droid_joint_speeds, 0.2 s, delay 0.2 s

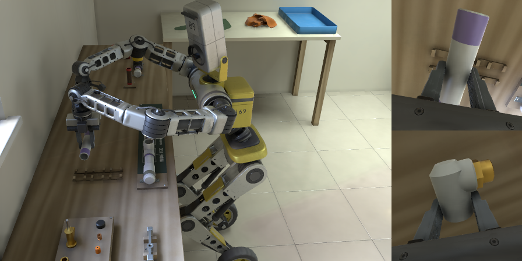R joints 114 16 -122 61 -47 76 46, 558 -96 70, -2 20 -98, 21 96 19, 40. L joints 106 28 -94 64 101 -100 -59, 551 192 113, 0 0 -100, -100 9 0, 32. Torso joints 222. Base. Camera 427 1507 953, -18 -83 -52, -98 20 2

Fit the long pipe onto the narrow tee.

[-0.15, 0.46, 0.29, 0.22, 0.27, 0.00, -0.55, 0.99, 0.13, -0.10, -0.01, 0.64, 0.25, 0.11, 0.75, 1.00, -0.002, 0.000, 0.000, 0.00]
